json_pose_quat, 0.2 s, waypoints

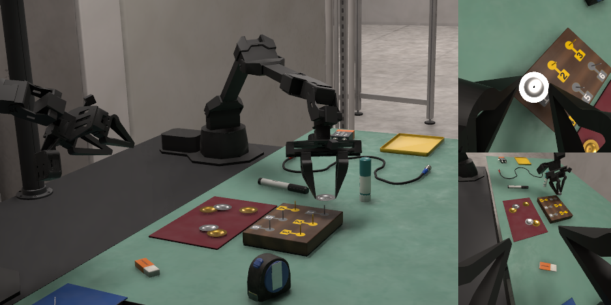R 260 -249 214, 37 72 -58, 92 -20 34, 66. L 541 39 74, 22 -44 -87, -88 -47 2, 38. Camera 1100 -1295 573, -48 83 -27, 87 49 -4
{"right": {"position": [0.260, -0.249, 0.214], "rotation": [0.150, -0.644, -0.613, -0.433], "gripper": 0.066}, "left": {"position": [0.541, 0.039, 0.074], "rotation": [0.136, 0.832, -0.495, 0.212], "gripper": 0.038}}

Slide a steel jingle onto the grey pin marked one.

{"right": {"rotation": [0.149, -0.644, -0.613, -0.433]}, "left": {"position": [0.541, 0.040, 0.071], "gripper": 0.028}}
